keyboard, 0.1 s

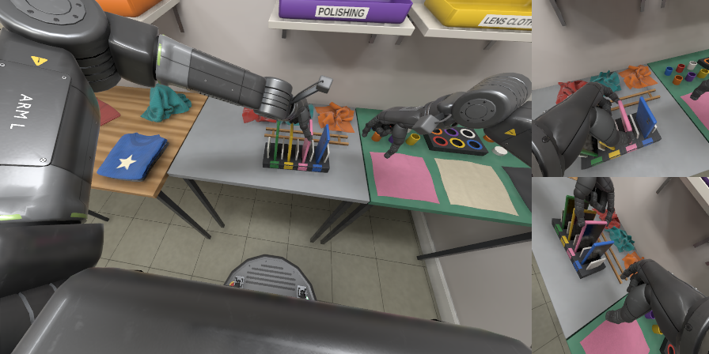R 314 384 353, 0 100 0, -43 0 90, 50, tips 15 2 125, 15 91 126, 7 44 74, -10 41 66, -21 39 60. L 131 388 424, 49 87 -5, -10 0 -99, 43, tips 15 -7 124, 15 -86 125, 6 -45 63, -10 -43 56, -22 -41 51. Base. Head 8 54. Camera 555, -1 85 53, 100 1 0

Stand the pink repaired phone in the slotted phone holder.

L> f1 x15
